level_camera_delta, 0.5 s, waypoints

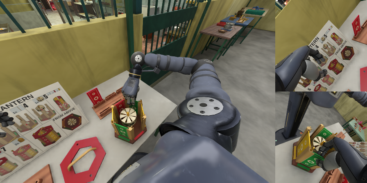R -23 422 299, -1 100 -5, -37 -5 -93, 14, tips 15 32 124, 24 61 126, 7 61 125, -10 41 61, -21 39 55. L -463 323 113, 0 100 0, 37 0 -93, 24, tips 15 -27 124, 23 -66 126, 6 -66 125, -10 -40 66, -22 -39 59. Base. Camera 595, 0 75 66, 100 0 0

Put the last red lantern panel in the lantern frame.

R500466500500500500499t500500500i500500500m500500500r500500504l501500504 L558501591499486500491t500492499i500505499m500503499r500500499l501500499 B500500500
